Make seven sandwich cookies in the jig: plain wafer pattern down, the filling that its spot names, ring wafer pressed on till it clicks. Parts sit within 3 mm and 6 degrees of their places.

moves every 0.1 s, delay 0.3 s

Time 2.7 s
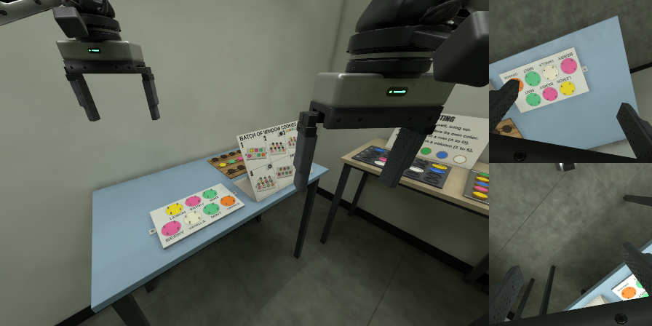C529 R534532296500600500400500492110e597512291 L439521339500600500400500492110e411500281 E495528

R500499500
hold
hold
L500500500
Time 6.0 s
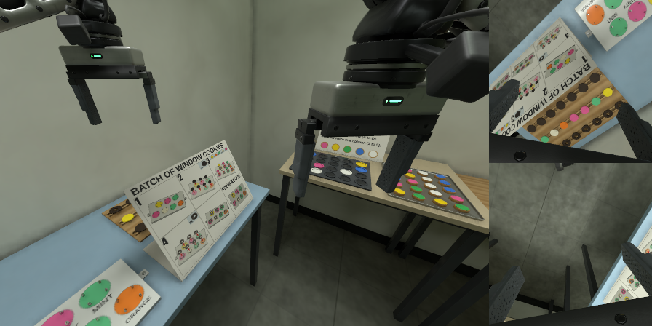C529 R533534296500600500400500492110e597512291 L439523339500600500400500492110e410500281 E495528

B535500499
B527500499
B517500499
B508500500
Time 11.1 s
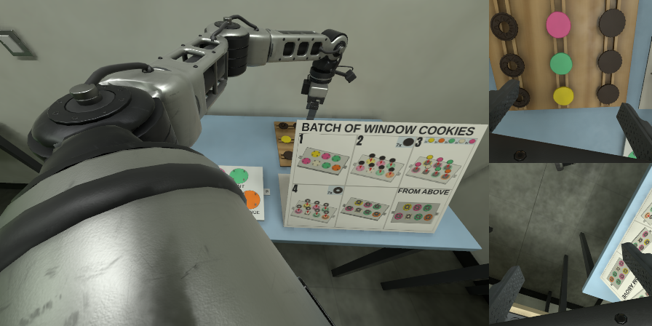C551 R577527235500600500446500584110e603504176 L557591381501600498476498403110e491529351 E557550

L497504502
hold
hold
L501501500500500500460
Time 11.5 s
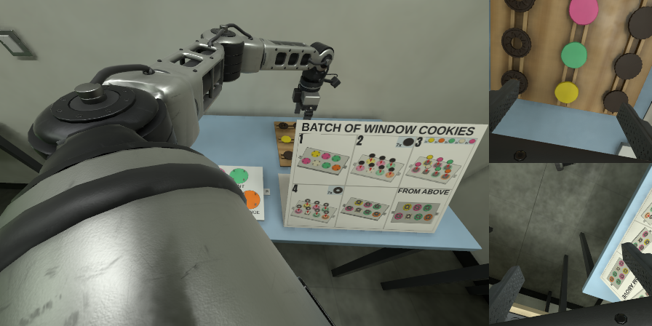C551 R577527235500600500446500584110e603504176 L552598384500600500497500400110e489532352 E557550

L501508500500500500460
L501517499500500500463
L501525499
L501528500499500501500
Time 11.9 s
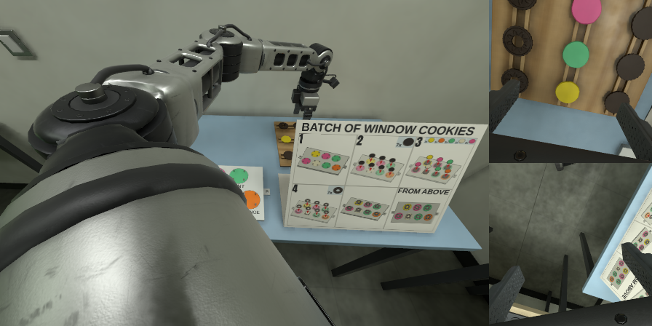C551 R577527235500600500446500584110e603504176 L552598384500600500497500400095e488532352 E557550

L500524500
L501518500
L500509500
L500503499
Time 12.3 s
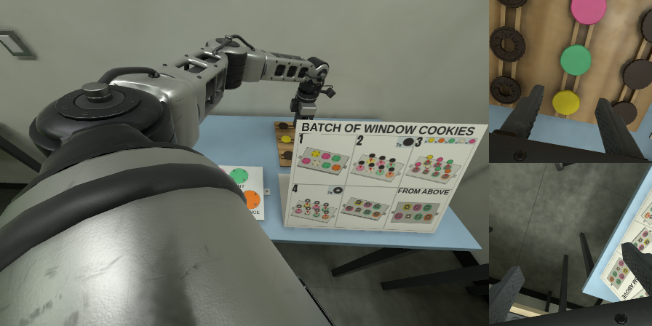C551 R577527235500600500446500584110e603504176 L553608384500600500497500400058e491536351 E557550

hold
hold
L500506501
L500512501
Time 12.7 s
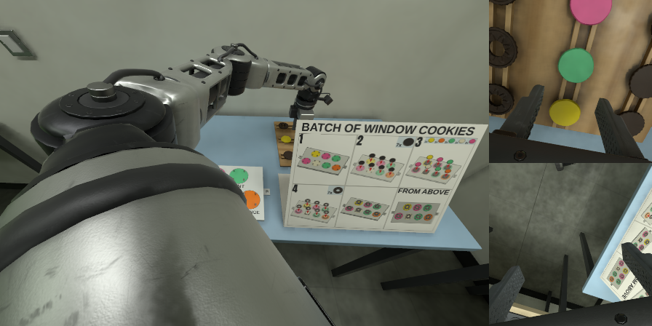C551 R577527235500600500446500584110e603504176 L553613384499600499497499400058e492539350 E557550

L500514500
L499513500
L500510500
L500507500
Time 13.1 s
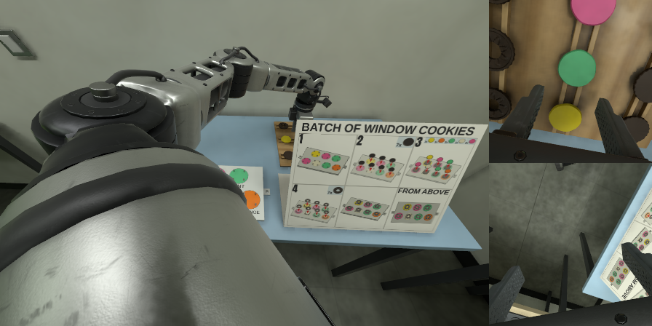C551 R577527235500600500446500584110e603504176 L553617384499600499497499400058e493540350 E557550

L500505499
L500503500
hold
hold
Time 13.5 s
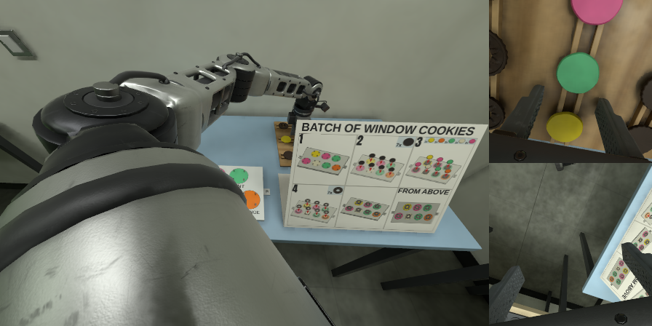C551 R577527235500600500446500584110e603504176 L553621384499600499497499400058e494542349 E557550

L500500500500499500460
L500500500500499500460
L500500500500500500460
L500500500500500500487
hold
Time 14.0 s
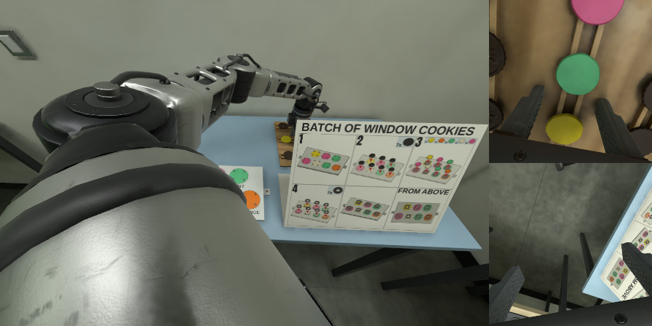C551 R577527235500600500446500584110e603504176 L553621384499600499498499400053e494543349 E557550

hold
L495500500
L488500500
L480500501
L475500502
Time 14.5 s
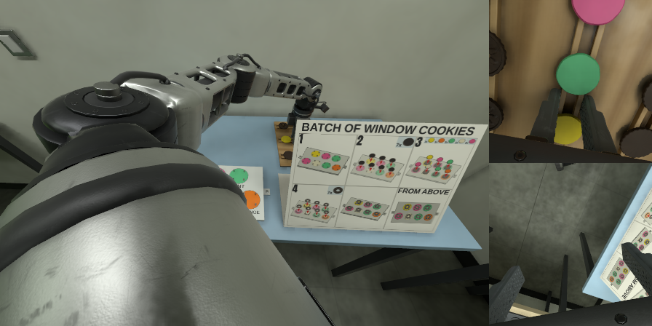C551 R577527235500600500446500584110e603504176 L553621384499600499498499400023e494543349 E557550

L470500502500500500500
L466500501
L464500501
L464500502
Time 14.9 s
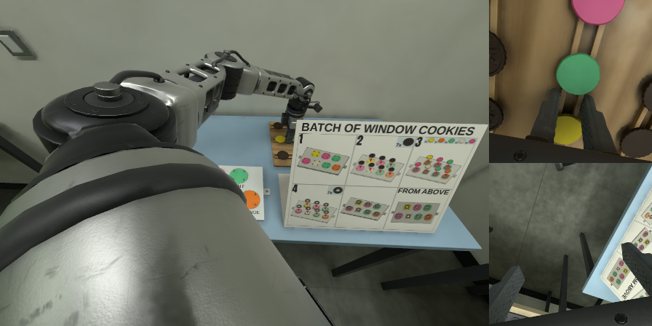C551 R577527235500600500446500584110e603504176 L545621384500600500498500400024e486541351 E557550

L463500502
L463500501
L463500501
L463500501
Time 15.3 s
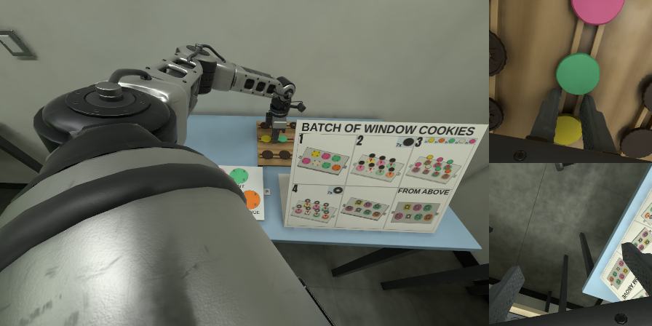C551 R577527235500600500446500584110e603504176 L530621385500600500497500400024e471539353 E557550

L463500502
L463500502
L463500501
L463500501
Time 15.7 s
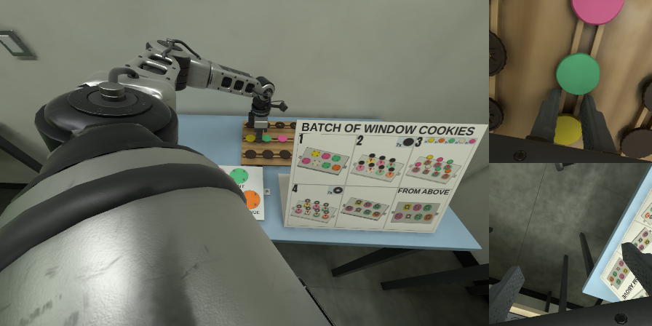C551 R577527235500600500446500584110e603504176 L514621385501600500497500400024e457536352 E557550

L463500501
L463500502
L463500501
L463500501
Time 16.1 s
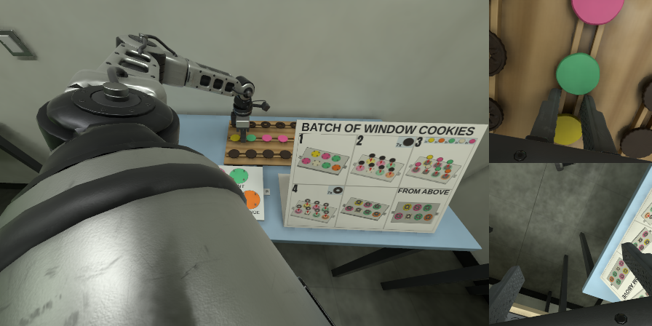C551 R577527235500600500446500584110e603504176 L498621386501600500497500400024e445534348 E557550

L463500502
L463500502
L463500501e483495490
L463500501e484496490
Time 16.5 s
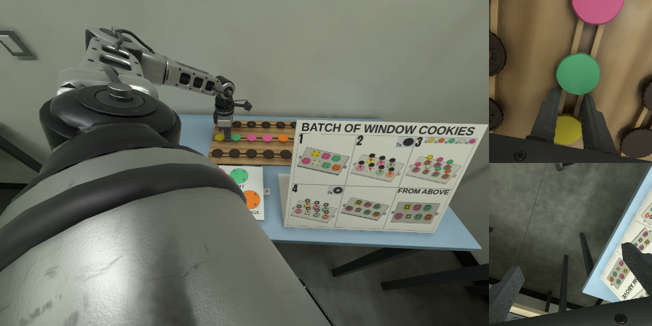C551 R577527235500600500446500584110e603504176 L482621387501600500497500400024e436530344 E557550

L463500502e486495491
L463500502e488495491
L463500502
L465500502
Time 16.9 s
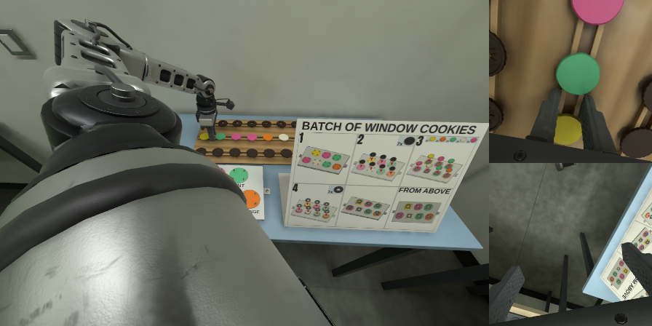C551 R577526235500600500446500584110e603504176 L466620387501600500497500400024e428526339 E557550

L468500502
L473500501
L480500501
L485500501
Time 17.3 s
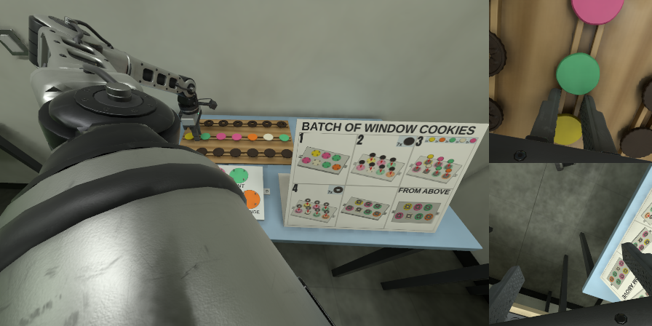C551 R577526235500600500446500584110e603504176 L450621388501600499497500400024e423525335 E557550

L492500501
hold
hold
L500500500500500501534
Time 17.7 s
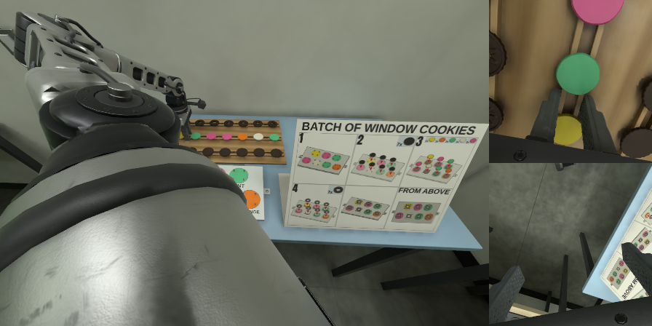C551 R577526235500600500446500584110e603504176 L441621389501600500498500400024e421524333 E557550

hold
hold
hold
hold
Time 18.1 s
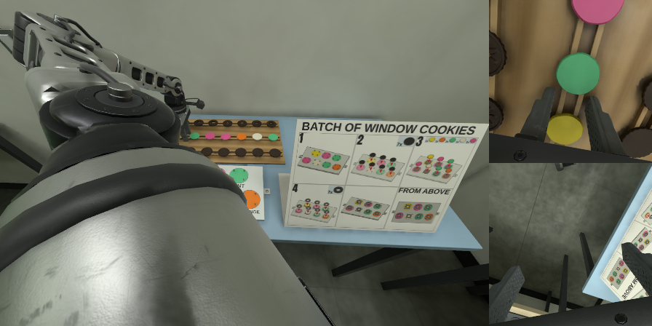C551 R577526235500600500446500584110e603504176 L440621389500600500498500400050e421524333 E557550

L500500500
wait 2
L503489499
L508478496
L519475488
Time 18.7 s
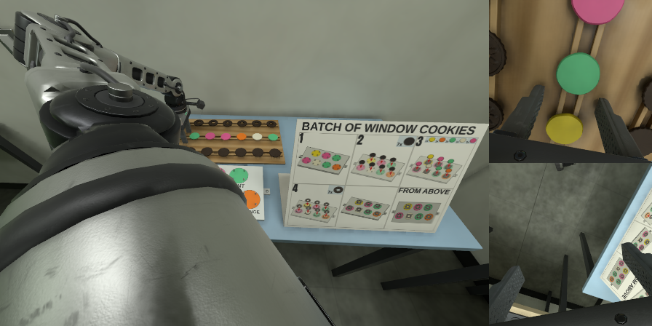C551 R577526235500600500446500584110e603504176 L440621389500600500498500400058e421524333 E557550

L530479481e491495490
L538487478500501500500e495498494
L542494477e501500501
L544499475
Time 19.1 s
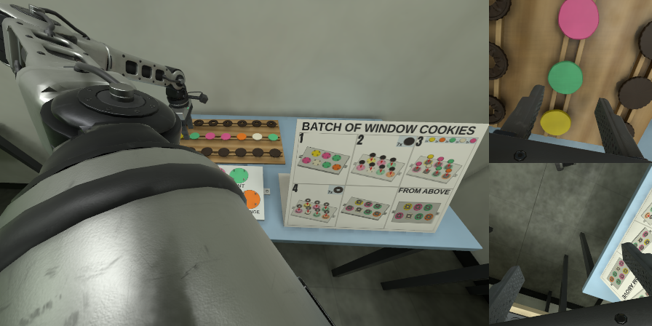C551 R577526235500600500446500584110e603504176 L446612385500600500498500400058e419521330 E557550

L544500475
L541502475
L539504477
L530508483500501500500
